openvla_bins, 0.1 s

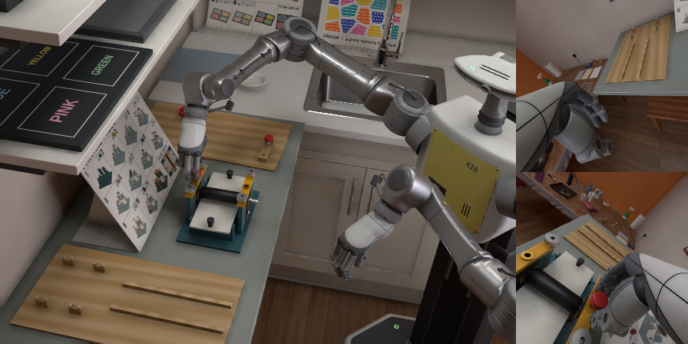R -173 -3 1795, -7 79 61, -17 59 -79, 34, tips 15 26 134, 25 76 136, 7 76 135, -11 43 71. L 211 214 1489, -6 79 60, 84 -28 46, 30, tips 15 -28 134, 25 -74 135, 7 -73 135, -11 -74 131. Base. Camera 1235, 6 -80 -60

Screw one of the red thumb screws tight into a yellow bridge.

127 128 128 130 92 101 66 129 129 128 128 127 128 128 127 128 128 128 128 128 128 128 128 128 128 73 128 128 128 128 128 128 128 128 128 128 128 128 128 128 128
